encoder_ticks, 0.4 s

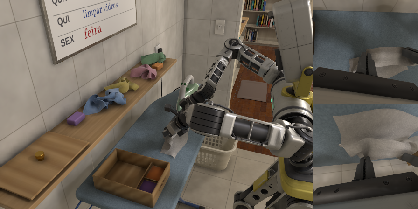R joints 112 31 -124 115 -128 51 -92, 512 -82 959, 63 16 -76, -25 97 0, 3. L joints 113 25 -125 110 -125 44 -95, 519 41 959, 60 -25 -76, -37 -93 1, 2. Torso joints 406. Base. Camera 236 941 1653, 30 -81 -50, -94 -33 -2
3317,2401,641,3352,590,2632,1006,3,3332,2328,621,3297,624,2548,964,2,406,0,0,2048

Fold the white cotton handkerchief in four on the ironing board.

3278,2415,635,3430,469,2691,1105,5,3301,2346,611,3381,484,2607,1080,0,405,0,0,2048
